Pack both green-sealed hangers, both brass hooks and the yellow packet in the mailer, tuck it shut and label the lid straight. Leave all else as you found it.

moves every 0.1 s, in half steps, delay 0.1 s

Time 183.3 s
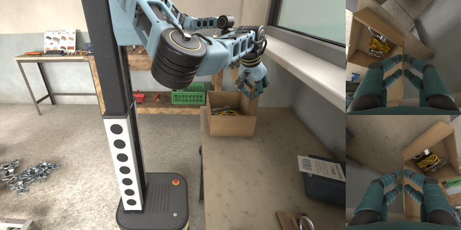C529 R572574420531591528432501573000t518493631i519507631m481508630r481494630e502524349 L580573507525591466581499559000t519506631i519492631m481492631r481506630e508526576

R481498526502552500500 L475498479498446500500
R483498528500554500500 L477498477500448500500
R485498530500554500500 L479498474500448500500
R487498530500554500500 L483498474500446500500
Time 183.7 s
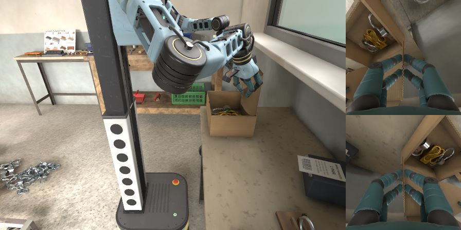C529 R570573423538591519455500589000t518493631i519507631m481508630r481494630e503528351 L577573504533591474561500579000t519506631i519492631m481492631r481506630e507528575

R488498532500552500500 L483498474498446500500
R490498531500552500500 L485498472498446498500
R492498531500554498500 L487498471500446498500
R496498533500554498500 L489498471500446498500
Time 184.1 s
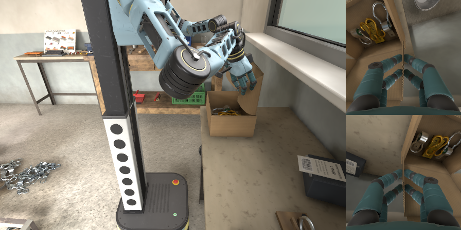C529 R568573428541591508481500598000t518493631i519507631m481508630r481494630e506534358 L575573500539591485537500593000t519506631i519492631m481492631r481506630e508533571

R498500532500554498500 L491498471500446500500
R500498532500554500500 L494498470500446500500
R500500530500550498500 L494500470500448498500
R495502523499536494500 L489502479499462494500
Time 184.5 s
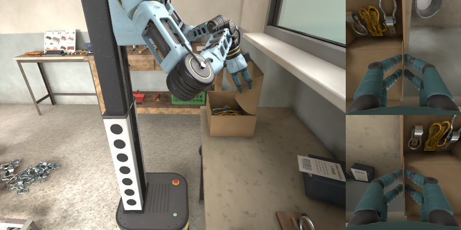C529 R568573432542591496510500599000t518493631i519507631m481508630r481494630e510540367 L574573495542591497509500600000t519506631i519492631m481492631r481506630e511539563

R486506514498522486500 L482506488496478486500
R475514509499510478500 L473514497497490476500
R464520506498504470500 L464520502496496468500
R458526505498500464500 L458526505496500464500
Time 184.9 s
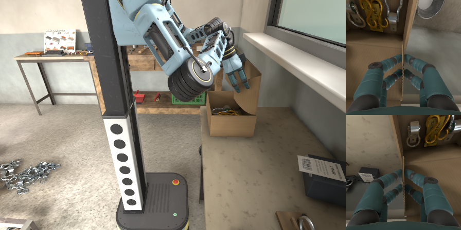C529 R566575435547587490523499597000t518493631i519507631m481508630r481494630e510543372 L572574494549587501496501600000t519506631i519492631m481492631r481506630e511542559

R456530505497500460500 L456530505495500460500
R456534505497500458500 L458534505495500458500
R458538505497500458500 L460536503495500458500
R460540505495500458500 L462538502495500458500
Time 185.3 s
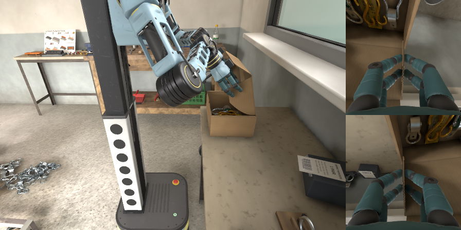C529 R560579435565575488522496597000t518493631i519507631m481508630r481494630e504545369 L565579494566575500496504600000t519506631i519492631m481492631r481506630e502542565

R462542504495500458500 L464540504497500458500
R466544504497500458500 L466542504497500456500
R468546504497500458500 L468544504497502456500
R470546504497500458500 L472546503495502458500t500490496i500511495
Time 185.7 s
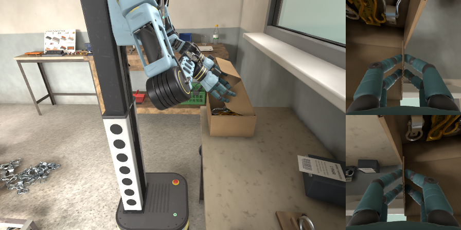C529 R555585436580559487522493597000t518493631i519507631m481508630r481494630e497547368 L560585495581559499497506600000t519506631i519492631m481491631r481506630e493543568

R474546503495500458500 L474546501495502460500
R478544503496498462500e486516518 L478542501496500462500
R482538502498498466500 L482538500496500466500
R486530502499498474500 L488530499497500474500
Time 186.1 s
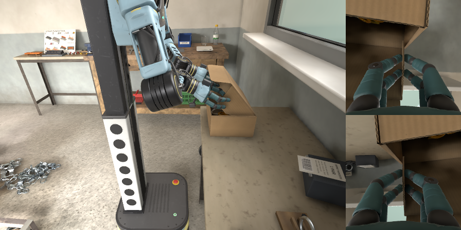C529 R552592436590541486520491598000t518493631i519507631m481508630r481494630e493550370 L557591495591541497499509600000t519506631i519492631m481491631r481506630e486545567

R490524501500500480500 L492522499498500480500
R494516503498500486500 L494514501498500486500
Rt500507496i500492496m500491496r500509496 L496508500t500492497i500509497m500511495r500493497
R498506500t500503499i500497499m500497499r500503499 L498504500t500497499i500503499m500504498r500498499
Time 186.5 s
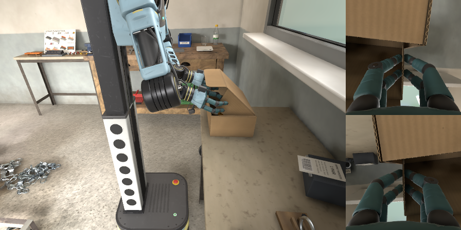C529 R550595436594531486518489598000t518493631i519507631m481508630r481494630e492552373 L555595495595531497500510600000t519506631i519492631m481491631r481506630e484547565

Rt500499500i500501500m500501500r500499500 Lt500501500i500499500m500499500r500501500
R498502500t500497500i500503500m500503500r500497500 Lt500503500i500497500m500497500r500503500
Rt500495500i500505500m500505500r500495500 Lt500505500i500495500m500495500r500505500
Rt500489500i500510500m500510500r500489500 Lt500512499i500489500m500490499r500511500
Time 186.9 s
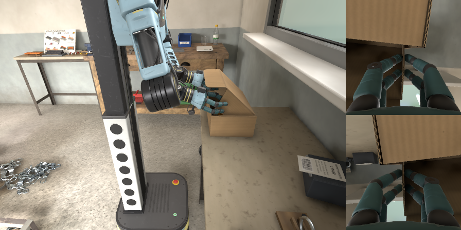C529 R550596436594530486518490598003t518491631i519510631m481511630r481491631e492552373 L555595495595530497500510600003t519509632i519490631m481489632r481508631e484547564

Rt500490500i500508500m500506500r500491500 Lt500511499i500493500m500493500r500509500
Rt500494500i500505500r500493500 Lt500506500r500507500
Rt500499500 Lt500501500m500499500r500502500
Rt500501500m500501501r500499500 Lt500499500
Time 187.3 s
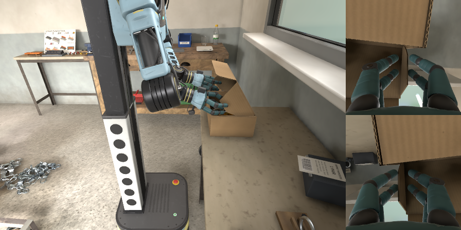C529 R550596436594530486518490598021t518481631i519518631m481517631r481481631e492552373 L555595495595530497500510599021t519520631i519482631m481482631r481518631e484547564

Rr500501500 Lt500499500
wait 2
R472494499496496498500 L470494504504504498500
R444490501492492497500 L443490509507508495500
R421486499487490495500 L421488515511512493500
R414486492487490493500 L418486526513512490500
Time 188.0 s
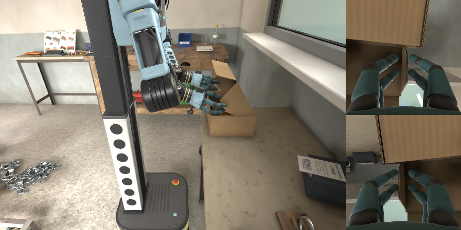C529 R547595436595529487516491598020t518482631i519518631m481518632r481482631e491552373 L552595496596529496502509600020t519518631i519482631m481482631r481518631e483546565

R430490456489492495500 L440488557
R454494417t500498500i500503500m500502500r500498500e482456432 L473492592505506495500t500506500i500494500m500494500r500506500
R474498386496498498500e488438413 L499494615504504500500t500516500i500483500m500484500r500516500
R491500374494498501500t500498500i500502500e492428412 L516492617506506503500
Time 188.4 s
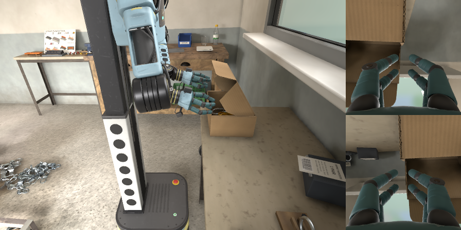C529 R536593431596526490511497599021t518481631i519519631m481519632r481481631e486549367 L542593503596526492507503600023t519520631i519481631m481481631r481519631e480540573

R507498388485496506500 L531484591513514509500
R523496407473496509500 L541474560520520514500r500505500
R535494425463494512500 L550468530526528517500
R545494436457492515500 L556464514529532521500
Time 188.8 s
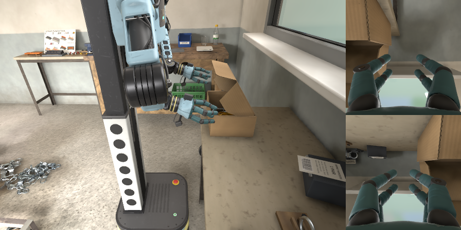C529 R536593414596528490509504600025t518479631i519520631m481520632r481480631e485538354 L546591519595530488513498599052t519534631i519466631m481467631r481534631e482525583

R550494442454492516500 L557462505531534523500m500499500
R550494446454492518500 L557460503531534523500
R550494446454490518500 L557460501531536523500
R550494448454490518500 L557460501531536523500
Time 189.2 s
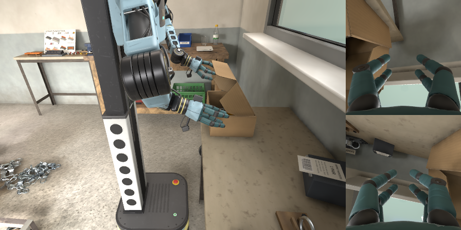C529 R543593404594533487504528596025t518479631i519520631m481520632r481480631e487531349 L555586520587544478531485594053t519534631i519466631m481466631r481534631e486513588

R550494446454490518500 L554458500531536523500
R548494446454490518500 L550456498531536523500
R550494448454490518500 L544450495531534523500
R550494448454490516500 L537442490531534523500
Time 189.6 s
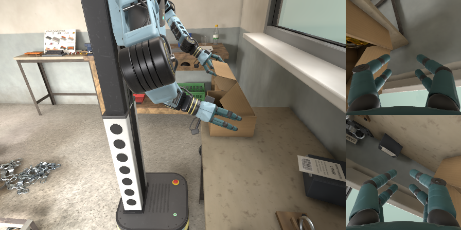C529 R551592396591538483495551586025t518479631i519520631m481520632r481480631e488525345 L563581521576558471551475582053t519534631i519466631m481466631r481534631e488504590

R548494448452492518500 L528436483531536523500
R548494446452492516500 L519430476531536523500
R548494446454492518500 L509424471529538525500
R550496446454490518500 L502420466529538525500
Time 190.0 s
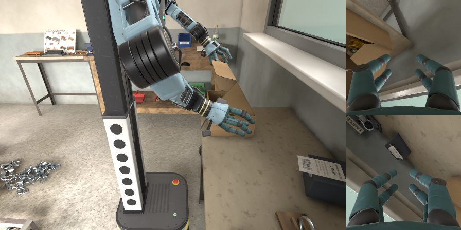C529 R559591388588541478485570570025t518479631i519520631m481520632r481480631e490522344 L569572519563571470567469567053t519534631i519466631m481466631r481534631e490501590

R550494448454490518500 L498418464531538525500
R550494448454490518500e520484498 L496418462531538525500
R548494448454490518500 L493422459531536525500e574530475
R550494446454492518500 L492428451529536525500
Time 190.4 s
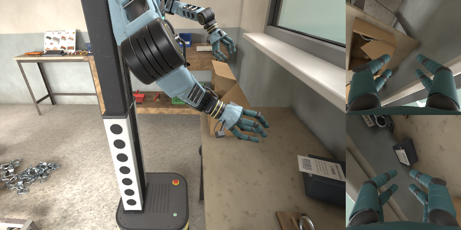C529 R568591379586543472475583549025t518479631i519520631m481520632r481480631e492519343 L570559514548583472582468547053t519534631i519466631m481466631r481534631e496502589

R548496448454492518500 L486444431529536525500
R546496450455492515500 L481462408529534523500
R534496464467494512500 L474482384529532521500
R520496478481496506500 L470496367529532521500
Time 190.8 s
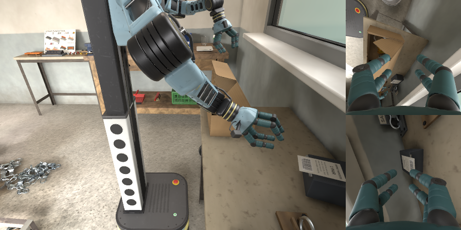C529 R575590371583543465465590526025t518479631i519520631m481520632r481480631e495517343 L568550505532592478593474526053t519534631i519466631m481466631r481534631e511509582

L467504357529532521500
L463506353529532521500
R498498500 L462508351528532519500e608496336
L463508357526530517500e590468344
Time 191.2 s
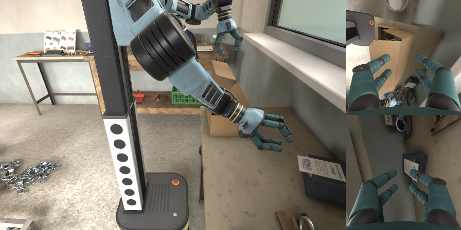C529 R578590368583542463462591518025t518479631i519520631m481520632r481480631e496517343 L564550484518598489598483506053t519534631i519466631m481466631r481534631e532516561

L472506397520522512500e561462386
L481502442
hold
hold
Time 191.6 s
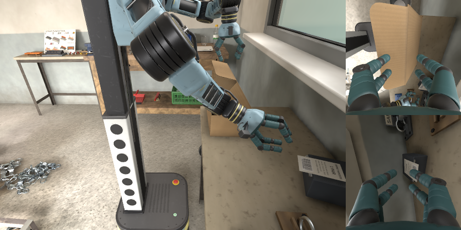C529 R578590367583542463462591518025t518479631i519520631m481520632r481480631e496517343 L559552466509600500599491491053t519534631i519466631m481466631r481534631e544511541

hold
hold
hold
hold
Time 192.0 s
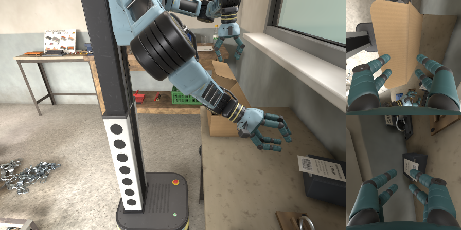C529 R578590368583542463462591518025t518479631i519520631m481520632r481480631e496517343 L559552465509600500599491490053t519534631i519466631m481466631r481534631e544511540

L496514500
L494528503498498500500
L494538503
L492542503
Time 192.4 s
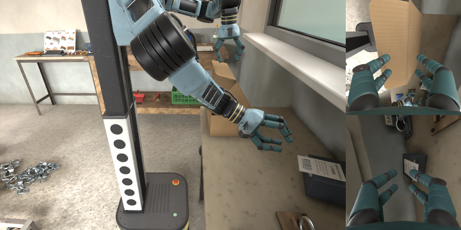C529 R578590368583542463462591518025t518479631i519520631m481520632r481480631e496517343 L559553465509600499599491490053t519534631i519466631m481466631r481534631e544512540

L482546504500498496500
L474546505499500490500
L470548504498500486500
L468552504498500482500
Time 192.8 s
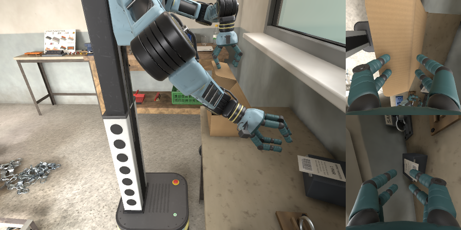C529 R578590368583542463462591518025t518479631i519520631m481520632r481480631e496517343 L557560465511599499599489491053t519534631i519466631m481466631r481534631e543515542

L472554503497500478500
L476556505497500474500
L480556504496500470500
L482558504498500468500
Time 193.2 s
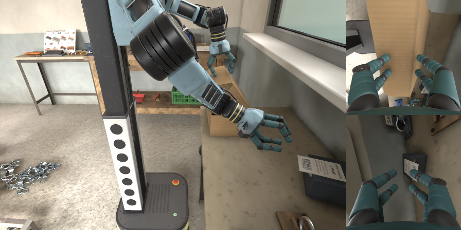C529 R578590368583542463462591518025t518479631i519520631m481520632r481480631e496517343 L553568465521598498597479492053t519534631i519465631m481465631r481534631e541519543

L486558502496500468500
L490558501497500472500
L494560503497500478500
L500560502498500482500
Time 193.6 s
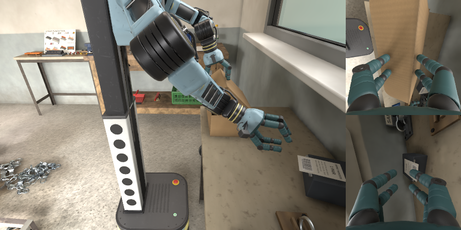C529 R578590368583542463462591518025t518479631i519520631m481520632r481480631e496517343 L551577465537593496593463492053t519534631i519465631m481465631r481534631e539523544

L500562502498500480500
L496562502499500476500m500501500
L488562503498500468500
L480556502498500466500
